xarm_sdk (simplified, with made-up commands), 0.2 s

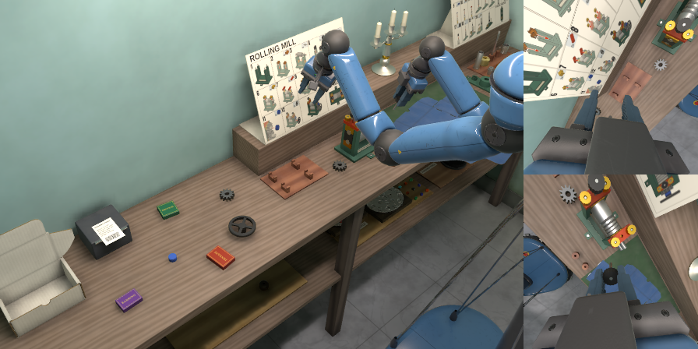R 585 -145 220, 30 4 -95, 87 -41 25, 25. L 695 176 317, 39 -2 -92, -88 -30 -36, 44. Base. Camera -272 1177 1224, 57 -48 -67, -64 -77 1
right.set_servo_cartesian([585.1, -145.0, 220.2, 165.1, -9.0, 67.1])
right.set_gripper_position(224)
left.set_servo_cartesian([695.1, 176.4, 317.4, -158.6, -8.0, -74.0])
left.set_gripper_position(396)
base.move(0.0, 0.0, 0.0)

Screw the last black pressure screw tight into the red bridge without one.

right.set_servo_cartesian([618.4, -133.1, 228.9, 166.6, -6.7, 72.7])
right.set_gripper_position(2)
left.set_servo_cartesian([695.6, 176.5, 317.0, -158.7, -8.0, -74.0])
